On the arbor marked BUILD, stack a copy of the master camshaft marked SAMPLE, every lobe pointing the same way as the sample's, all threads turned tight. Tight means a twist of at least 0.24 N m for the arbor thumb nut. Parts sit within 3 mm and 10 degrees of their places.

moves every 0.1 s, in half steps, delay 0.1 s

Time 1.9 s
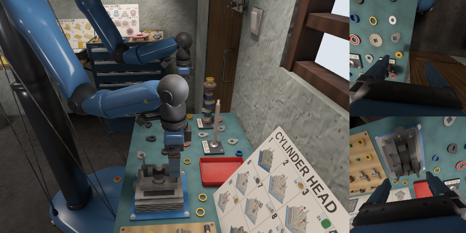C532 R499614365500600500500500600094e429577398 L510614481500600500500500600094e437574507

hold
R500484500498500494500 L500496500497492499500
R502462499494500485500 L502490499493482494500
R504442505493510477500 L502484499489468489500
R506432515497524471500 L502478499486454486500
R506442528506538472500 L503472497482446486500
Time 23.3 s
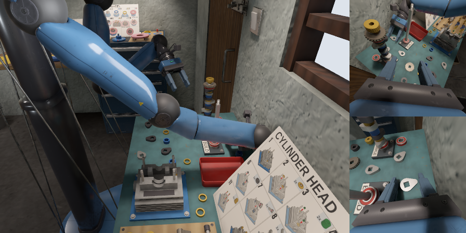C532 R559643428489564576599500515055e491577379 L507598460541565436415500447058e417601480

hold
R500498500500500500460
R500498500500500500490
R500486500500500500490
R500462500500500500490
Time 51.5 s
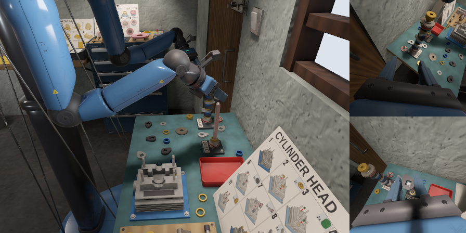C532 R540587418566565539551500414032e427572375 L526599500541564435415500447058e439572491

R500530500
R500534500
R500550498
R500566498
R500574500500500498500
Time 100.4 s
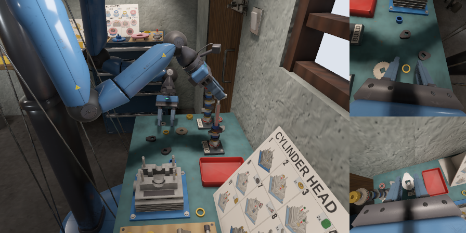C532 R540585417567574497495500400032e437572380 L489635442491574433401500514045e417571484

L500500500
R502502500
hold
hold
hold
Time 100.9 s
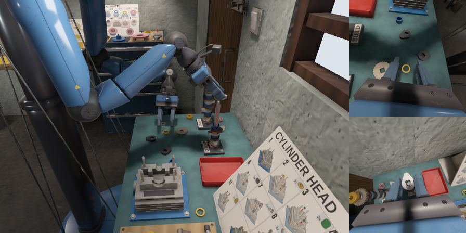C532 R540586417567574497495500400032e437572380 L489635442491574433401500514045e417571484

hold
hold
hold
L498500500
hold
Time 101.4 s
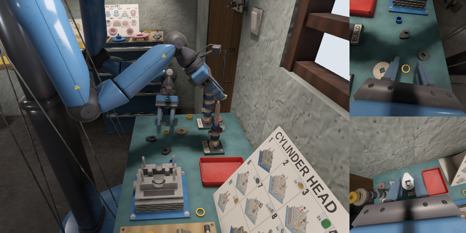C532 R540586417567574497495500400032e437572380 L488635442491574433401500514045e417571484

hold
hold
R500510500500498500500 L500516500
R500522502 L500532500
R500526502 L500536500
R500526502 L500532500
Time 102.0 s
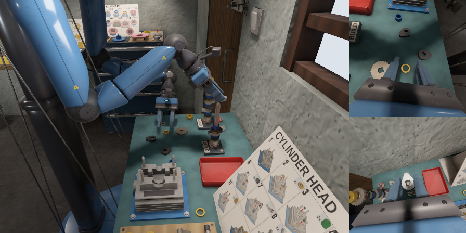C532 R540588417567574497496500400032e436572380 L488639442491574433401500514045e417572484

R500532500 L500520500
R500538500
R498552500
R498566500
R500568500
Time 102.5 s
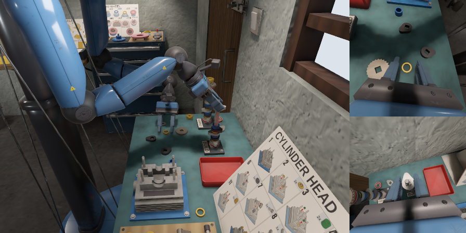C532 R540599417567574497495500400032e434572379 L488643442491574433401500514045e419572484

R500560498500498500500
R498546500
R498530500
R498514500
hold
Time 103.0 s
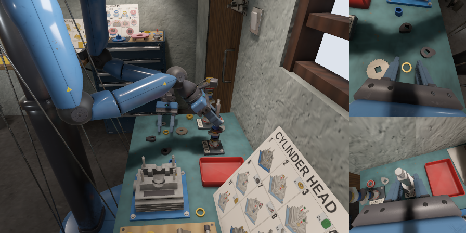C532 R540613417567574498496500400032e432572377 L488643442491574433401500514045e419572484

hold
R498500498500500500518 L498500500500500500460
L498500500500500500460
L500498500500500500460
L500498500502500500465
R500498500
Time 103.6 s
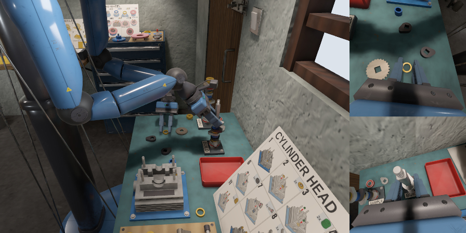C532 R540614417567574498496500400037e432572377 L488643442491574433401500514026e419572484

L500500500500500500500
R496496502
R478486502
R460476500502504500500
R446472496514514502500
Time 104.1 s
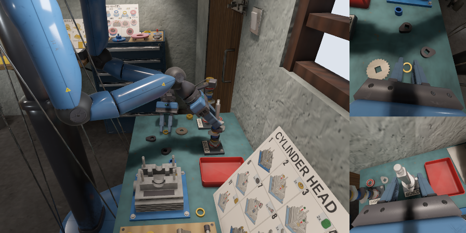C532 R538613417567574498496500400050e431572376 L488643442491574434401500514026e419572484

R442478490528526506500
R454490484538538508500
R468502482544546510500
R474506482546550512500
R474506482546550514500 L500496500
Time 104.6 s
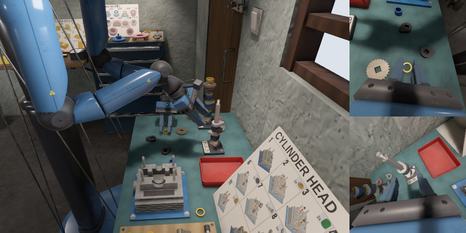C532 R525608414562578501469526409050e422572371 L488643442491575434401500514026e419572484

R474506482544550514500 L500476500
R472506482542550514500 L502450498
R472504482540552514500 L518424488
R472506482540552514500 L538408478
R478506482540552514500 L554402470
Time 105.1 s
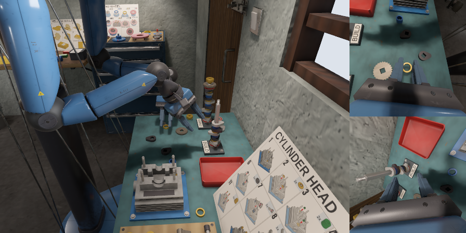C532 R518610409553584507428549451050e416571369 L490633441491575434401500513026e417572484

R484504482538552516500 L564402466
R488504482538554516500 L570402464
R492504484538554514500 L570402462
R492504484536554514500 L572408460
R490504484536554516500 L576414458
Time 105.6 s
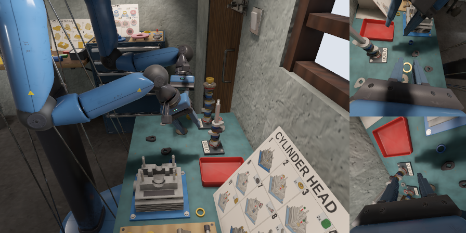C532 R514611404546587514412545512050e412570369 L507606432491575434401500513026e434572483

R490504484536554518500 L584422454
R492504482536556518500 L590432452
R494506482534556518500 L590442454
R494506484534554520500 L580452458
R494504484532554520500 L552480472
